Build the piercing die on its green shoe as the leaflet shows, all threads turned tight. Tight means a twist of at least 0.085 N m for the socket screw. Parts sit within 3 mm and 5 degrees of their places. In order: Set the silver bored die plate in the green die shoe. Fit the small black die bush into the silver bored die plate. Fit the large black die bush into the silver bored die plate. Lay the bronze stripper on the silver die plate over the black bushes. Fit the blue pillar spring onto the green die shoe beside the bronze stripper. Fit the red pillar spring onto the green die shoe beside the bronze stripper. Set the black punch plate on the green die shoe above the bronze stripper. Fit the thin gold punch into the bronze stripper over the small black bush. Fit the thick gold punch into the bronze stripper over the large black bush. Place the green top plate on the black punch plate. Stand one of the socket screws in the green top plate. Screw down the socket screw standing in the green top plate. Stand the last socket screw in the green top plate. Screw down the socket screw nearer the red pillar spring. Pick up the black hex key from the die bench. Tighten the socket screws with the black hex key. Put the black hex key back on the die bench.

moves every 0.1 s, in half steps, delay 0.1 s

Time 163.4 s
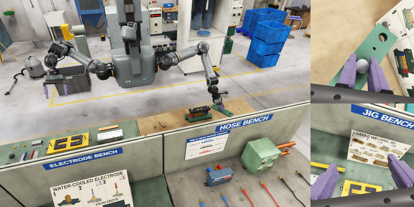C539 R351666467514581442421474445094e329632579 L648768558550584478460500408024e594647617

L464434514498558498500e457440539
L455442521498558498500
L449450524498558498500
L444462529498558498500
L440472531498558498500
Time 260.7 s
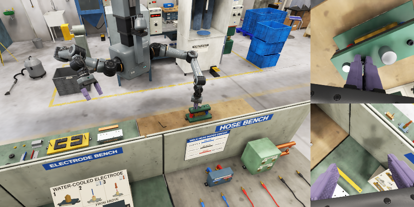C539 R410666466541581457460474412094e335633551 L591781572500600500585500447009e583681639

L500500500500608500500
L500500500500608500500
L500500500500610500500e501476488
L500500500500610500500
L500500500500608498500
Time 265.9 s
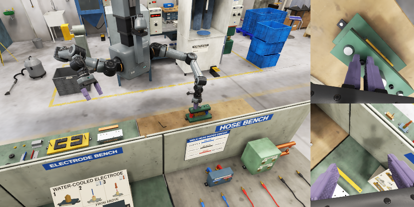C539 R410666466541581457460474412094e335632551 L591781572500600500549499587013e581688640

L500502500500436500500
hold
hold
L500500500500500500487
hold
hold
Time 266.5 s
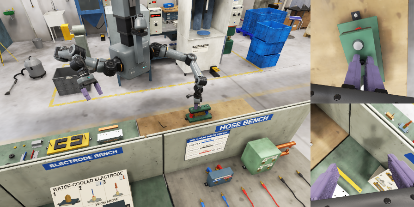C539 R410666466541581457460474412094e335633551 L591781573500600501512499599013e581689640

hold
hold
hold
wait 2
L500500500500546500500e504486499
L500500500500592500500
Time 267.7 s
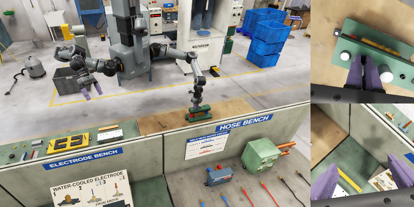C539 R410666466541581457460474412094e335633551 L591781572500600500596500527009e582683639

L500500500500608500500
L500500500500610500500
L500498500500610500500e503476492
L500498500500610500500
L500500500500608500500
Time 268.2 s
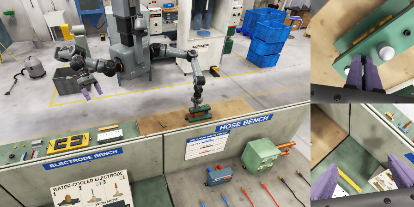C539 R410666466541581457460474412094e335633551 L591781572500600500572500430009e583678637

L500500500500608500500
L500500500500608500500
L500498500500610500500e500472488
L500498500500610498500
L500498500500608498500
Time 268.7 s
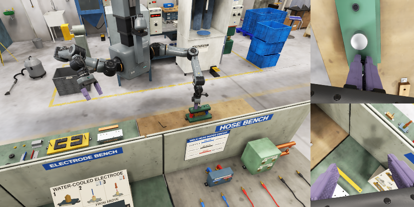C539 R410666466541581457460474412094e335632551 L591781572500600500477500403009e583672635

L500498500500608500500
L500498500500610500500
L500498500500610500500
L500498500500608500500e499488494
Re500502502 L500498500500608500500e500500498
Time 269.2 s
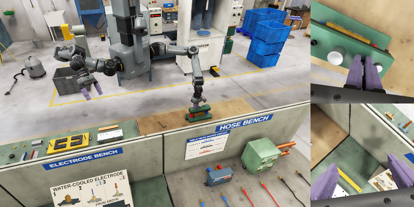C539 R410666466541581457460474412094e335633551 L591781573500600500404500471009e583668632

L500498500500610500500
L500498500500610500500e500498498
L500498500500608500500e502502500
L500498500500608500500e500500500
L500498500500610500500
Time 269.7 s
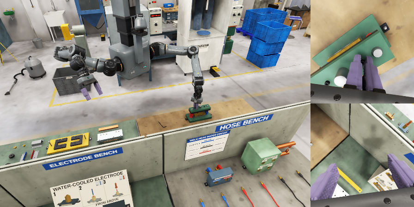C539 R410666467541581457460474412094e335632551 L591781573500600500426500568009e583668632

L500498500500602500510
L500498500500562500504
L500498500500522500500
hold
hold
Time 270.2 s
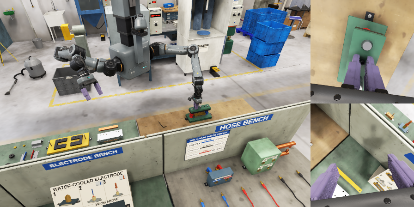C539 R410666466541581457460474412094e335632551 L591781572500600500467500594013e582665630

hold
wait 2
L500500500500454500500
L500500500500408500500
L500502500500392500500
L500502500500390500500
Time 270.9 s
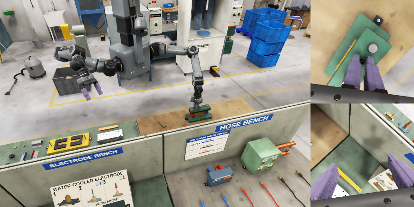C539 R410666467541581457460474412094e335632551 L591781572500600500422500563013e583669633

L500500500500390500500
L500500500500392500500
L500500500500392500500
L500500500500392500500
L500500500500392500500e499516506
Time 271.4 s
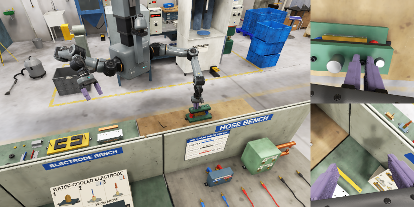C539 R410666466541581457460474412094e335632551 L591781572500600500406500465013e583676636

L500500500500390500500
L500500498500390500500
L500502502500392500500
L500500500500392500500
L500500500500390500500e500512504
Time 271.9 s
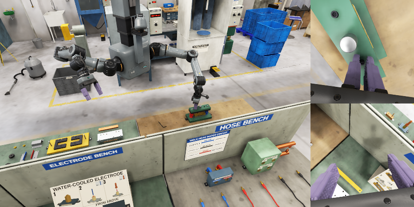C539 R410666467541581457460474412094e335632551 L591781572500600499482500402013e582681639

L500500500500390500500
L500498500500392500500
L500500500500392500500
L500502500500390500500
L500502500500390500500
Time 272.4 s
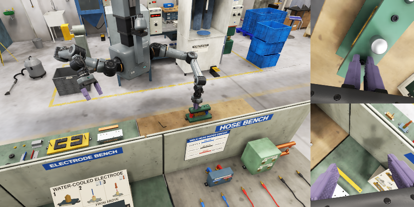C539 R410666466541581457460474412094e335633551 L591781572501600500576499435013e582686640

L500500500500392500500
L500500500500392500500e500496496
L500500500500390500500
L500498498500392500500e499504496
L498502502500392502500e500498498
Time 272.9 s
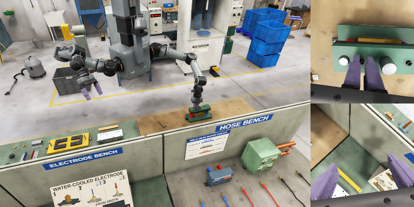C539 R410666466541581457460474412094e335633551 L591781573501600501595499533013e581688640

L500500498500390500500
L502498500500390500500
L498500500500392500500
L500500502500398500500e498510504
L500500500500436500500
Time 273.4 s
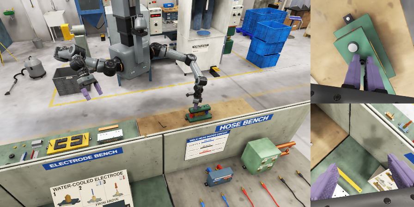C539 R410666467541581457460474412094e335632551 L591781572500600501522500598013e581691640

hold
hold
L500500500500500500487
hold
hold
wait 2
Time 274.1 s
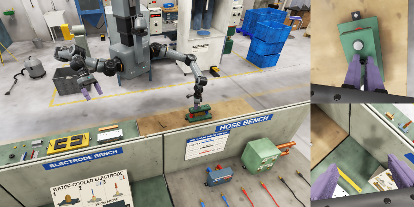C539 R410666466541581457460474412094e335632551 L591781572500600501512499599009e580691640

hold
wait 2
L500500500500546500500
L500500500500592500500
L500500500500608500500
L500500500500608500500e504482499
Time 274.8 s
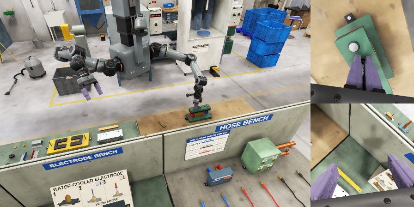C539 R410666466541581457460474412094e335632551 L591781572500600501554499584008e581689640

L500500500500610500500
L500500500500610500500
L500500500500608500500e504480497
L500500500500608500500
L500500500500610500500
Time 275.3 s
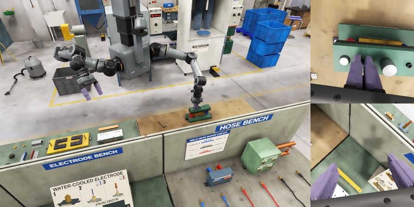C539 R410666466541581457460474412094e335633551 L591781572500600500600500496008e582684639

L500500500500610500500
L500500500500608500500e503478492
L500500500500608500500
L500500500500610500500
L500500500500610500500
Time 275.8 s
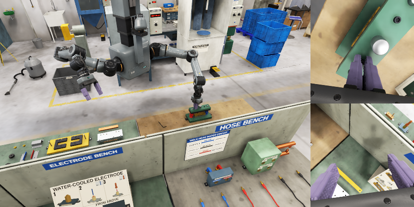C539 R410666466541581457460474412094e335633551 L591781572500600500547500412008e583679638

L500500500500608500500e501476488
L500500500500608500500
L500500500500610498500
L500500500500610498500
L500500500500610500500
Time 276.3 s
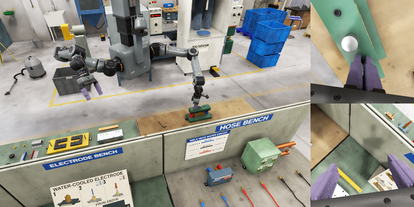C539 R410666467541581457460474412094e335633551 L591781573500600500448500415008e583673635

L500500500500608500500e500474484
L500500500500608500500
L500500500500608500500
L500500500500608500500e499492494
L500500500500610500500e502504500
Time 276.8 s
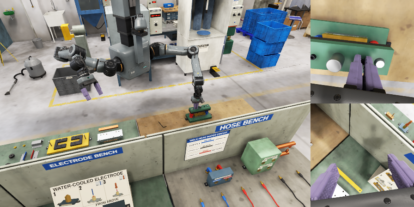C539 R410666466541581457460474412094e335632551 L591781573500600500400500502008e583668632

L500500498500610500500
L500500500500608500500e500502500
L500500500500608500500
L500500500500602500510
L500500500500564500504
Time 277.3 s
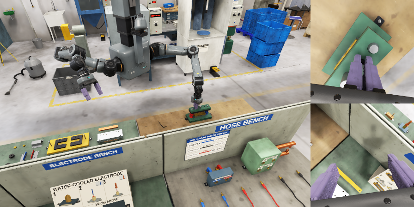C539 R410666466541581457460474412094e335633551 L591782573500600500450500587008e582666631

hold
hold
hold
hold
hold
hold
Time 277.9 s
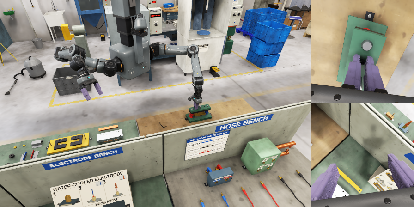C539 R410666466541581457460474412094e335633551 L591782573500600500467500594012e582666630

L500500500500456500500
L500500500500412500500
L500500500500398500500
L500500498500396500500
L500500500500394500500
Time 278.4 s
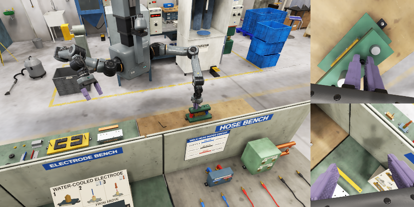C539 R410666466541581457460474412094e335633551 L591781572500600500412500548012e583671633

L500500500500396500500
L500500500500396500500
L500500500500396500500
L500500500500396500500
L500500500500396500500e499514506
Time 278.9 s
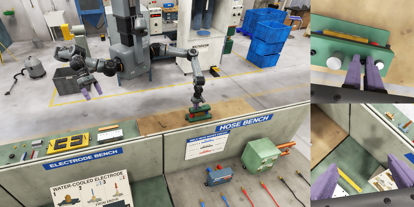C539 R410666467541581457460474412094e335633551 L591781572500600500412500453012e583677637

L500500500500396500500
L500502500500396500500
L500502500500396500500
L500500500500396500500
L500500500500394500500
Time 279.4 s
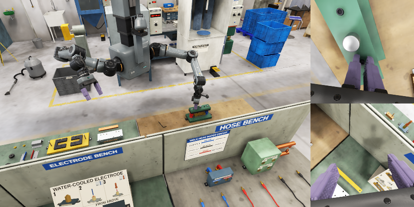C539 R410666466541581457460474412094e335633551 L591781572500600500492500400012e582682639

L500500500500396500500e498514504
L500500500500396500500
L500500500500396500500
L500502500500394500500
L500500500500396500500
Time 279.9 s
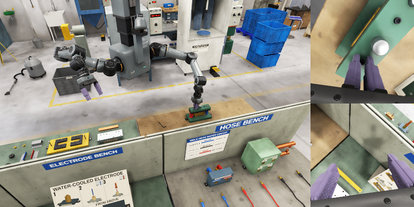C539 R410666467541581457460474412094e335633551 L591782573500600500579499439012e581687640

L500500498500396500500e498508498
L500500500500396500500e502492496
L500498500500396500500
L500498500500394500500e500496498
L498502502500394502500
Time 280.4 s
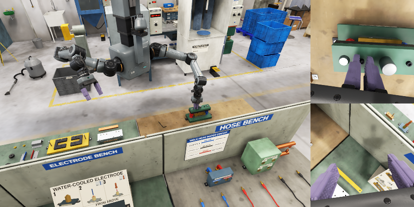C539 R410666467541581457460474412094e335633551 L591781573501600500594499534012e581687640

L498500498500396500500e498504500
L500502502500396500500e502494498
L500498498500404500500
L502498500500440500500
L500500500500478500500
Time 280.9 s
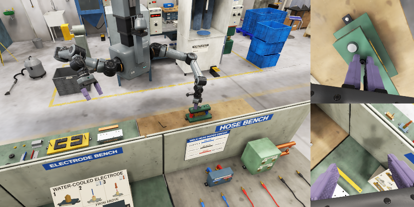C539 R410666466541581457460474412094e335633551 L591781572500600500537500593012e581688640

hold
L500500500500500500488
hold
hold
hold
hold
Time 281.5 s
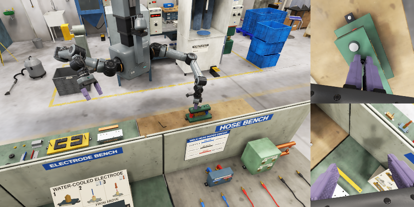C539 R410666466541581457460474412094e335633551 L591781572500600500535500594009e581688640

hold
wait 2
L500500500500544500500
L500500500500590500500
L500500500500604500500e504478497
L500500500500604500500
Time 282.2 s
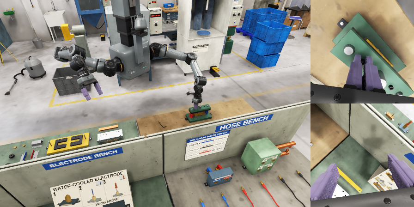C539 R410666466541581457460474412094e335633551 L591781572500600500578500563009e582686639

L500500500500604500500
L500500500500604500500
L500500500500604500500
L500500500500604500500e503476492
L500500500500606500500
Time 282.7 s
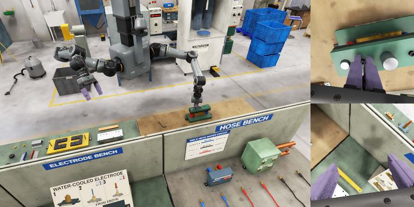C539 R410666467541581457460474412094e335633551 L591781572500600500595500469009e583681638

L500500500500606500500
L502500500500604500500
L502500500500604500500
L502500500500604498500e501478490
L502500500500604498500
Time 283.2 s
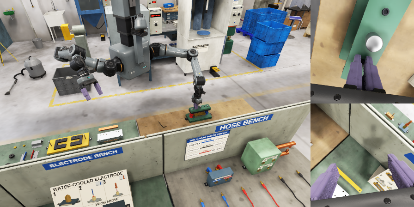C539 R410666466541581457460474412094e335633551 L591781572500600500526500403009e583676636

L500500500500606500500
L500500500500606500500
L500500500500606500500e498472488
L500500500500606500500
L500500500500604500500
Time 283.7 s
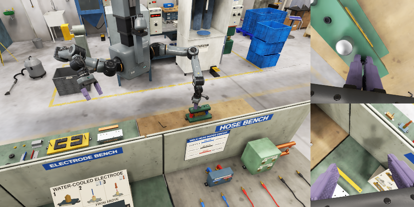C539 R410666466541581457460474412094e335632551 L591782572500600500433500426009e583670633

L498500502500604500500e501490494
L500500502500606500500
L500500500500606500500e500500498
Re500498500 L500500498500606500500e500504500
L500500500500606500500e500502500
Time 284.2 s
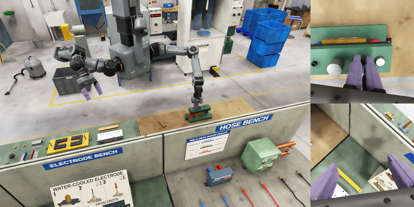C539 R410666466541581457460474412094e335633551 L591782572500600500401500516009e583668632

L500500500500604500500e500498498
L500500500500604500500e500498498
L500500500500606500500
L500498500500598500510
L500498500500562500504
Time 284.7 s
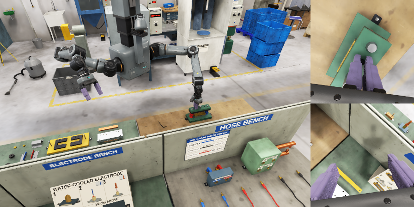C539 R410666466541581457460474412094e335633551 L591782573500600500458500591009e582666630

hold
hold
hold
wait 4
R502502498
R506508497502502496500
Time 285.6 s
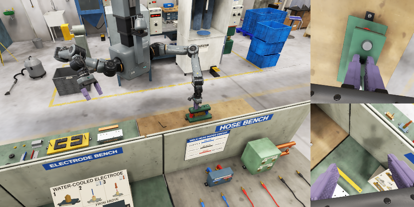C539 R410666466541581457460474412094e335633551 L591781572500600500467500594013e582665630

R511514495507502495500
R513518494509502493500
R517524492509504491500
R523530491511504489500e496522465
R532534490514506488500e498528455
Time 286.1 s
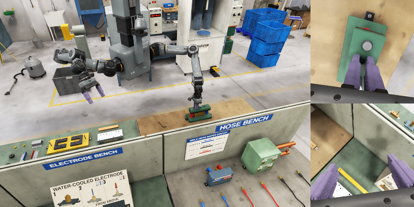C539 R414672465546581463456485412094e334636545 L591781573500600500467500594013e582665630

R537538491516506486500e500532454
R541546491520506486500e502536448 L500502500
R547548492522506487500e507536442
R555552495524506487500e512538439
R563556498526508487500e518542434
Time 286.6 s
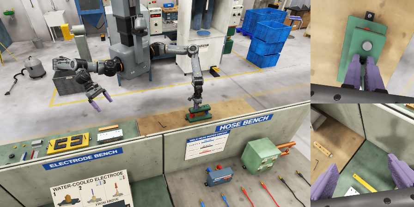C539 R427685462554580476450508414094e336646530 L591781572500600500467500594013e582665630

R570560503528508489500e523544430
R577562510530506490500e529542431
R583564516531506492500e537544428
R588566521531506494500e545546427
R595566530531504496500e553542428
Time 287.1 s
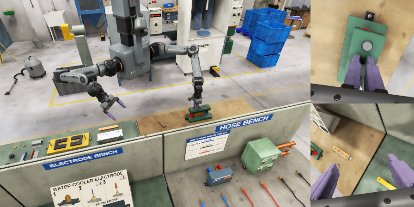C539 R449702465560580495446536424094e345658510 L591782572500600500467500594013e582665630

R598566540532504500500e562542427
R597566548532504504500e569542430
R598566557530504506500e575542433
R599562565529502510500e584534438
R594562574527502511500e590530443
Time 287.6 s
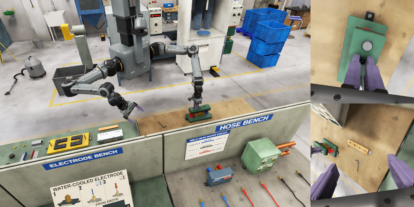C539 R476721480557580518442554439094e366670491 L591782572500600500467500594013e582665630

R589558580524502515500e597522448
R582562587522500519500e602522456
R578556588518500518500e605516463
R567556591514500520500e606514471
R557554592509500521500e607512479
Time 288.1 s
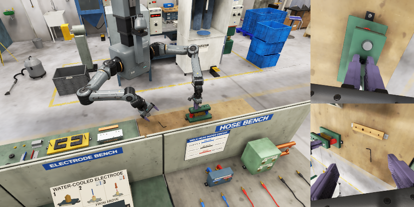C539 R498737504543584533432554450094e394675479 L591782572500600500467500594013e582665630

R549552593507500523500e613506486
R541552590503500525500e612500494
R534550583499500522500e607496501
R524550580495500522500e600494508
R517548573491502521500e599490514 Le501506504
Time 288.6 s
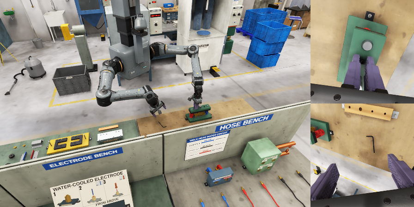C539 R509751528523591534422539451094e424675479 L591781572500600500467500594013e582665630

R512546564490502519500e596490520
R507542555488500517500e588486523
R502538549488500515500e579482526
R499536542486502514500e577486532
R500534534484502512500e570488533
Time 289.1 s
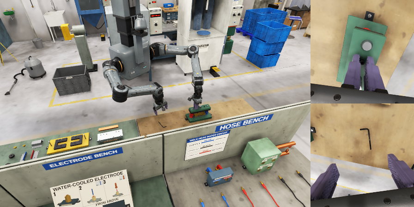C539 R510763543509597523416520449094e448671486 L591781572500600500467500594013e582665630

R497534528485502510500e561488532
R495528522485502508500e553490531
R498522516485500506500e552488533
R496522514485500504500e546486532
R497518510488502502500e537486527
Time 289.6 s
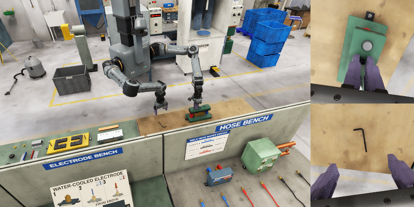C539 R509771548502600509415506448094e463668495 L591781572500600500467500594013e582666630

R497516506490502503500e533492522
R498512504490500503500e526498521
R498508504492500501500e520492517
R500508504
R500504502498500502500
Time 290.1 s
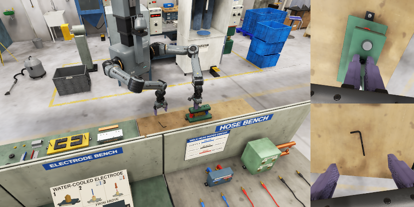C539 R509774550500600501414501449094e469667500 L591781572500600500467500594013e582666630

R500502500498500502500
R500500500
hold
hold
R500502500500500498460
R500512500500500500460
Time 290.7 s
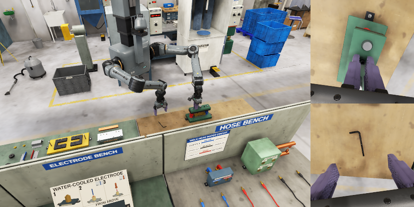C539 R509774550500600500414500449094e470667500 L591781572500600500467500594013e582666630

R500528500500500500460
R500548500
R500564500
R500578500500500500460
R500586500500500500468e508554517
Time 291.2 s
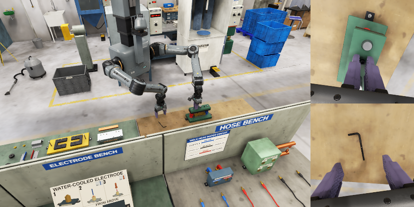C539 R509786550500600500414500449061e471677502 L591781572500600500467500594013e582666630

R500582500e508550519
R500570500e504546517
R500552500e502534512
R500534500
R500516498498500498500
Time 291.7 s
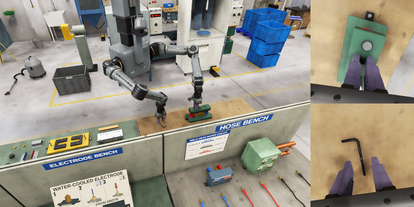C539 R509805550500600500414500449037e473688507 L591782572500600500467500594013e582666630

R500506500
hold
hold
R497504506
R494512513500502500500
